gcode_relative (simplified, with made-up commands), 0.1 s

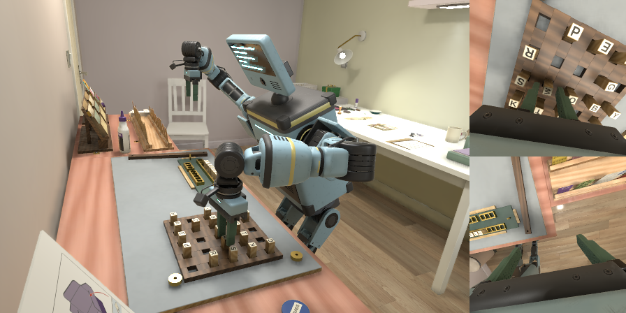R 365 -350 1257, 0 0 -100, 0 -100 0, 110. L 500 460 1042, 0 0 -100, 15 -99 0, 33. Base. Camera 761 1087 1509, -38 -86 -35, -92 39 4

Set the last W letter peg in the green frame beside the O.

T2 G91 G1 X0.5 Y-0.2 Z-1.7
